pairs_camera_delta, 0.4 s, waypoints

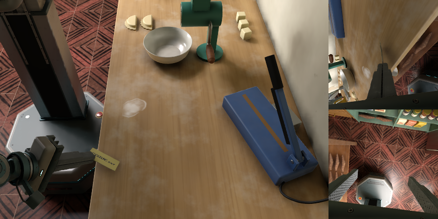R -607 34 541, 2 63 77, -100 2 0, 128. L -198 125 796, 55 1 83, -46 84 29, 0. Camera 753, -2 -64 -77

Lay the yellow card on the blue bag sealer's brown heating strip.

R: position x=+0 y=+0 z=+0 rotation rx=-0.1 ry=+0.0 rz=+0.0 | L: position x=+29 y=-28 z=-20 rotation rx=+0.0 ry=-0.7 rz=-0.2 grip=+1
